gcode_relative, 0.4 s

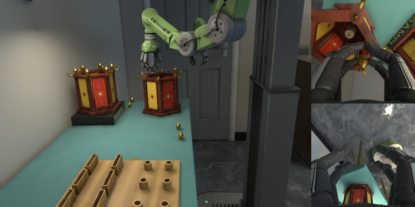R 152 -615 191, 0 0 -100, -90 43 0, 51, tips 18 -33 147, 18 33 147, -18 32 146, -18 -32 146. L 426 -193 244, 6 -12 -99, 89 46 0, 0, tips 18 8 146, 18 -5 146, -18 -15 147, -18 16 146. Base. Camera 264 1043 455, 12 -94 -31, -99 -10 -6

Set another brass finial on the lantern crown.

T2 G91 G1 X-31.3 Y-89.7 Z10.1 A0.7 B0.5 C-20.3 S0.0
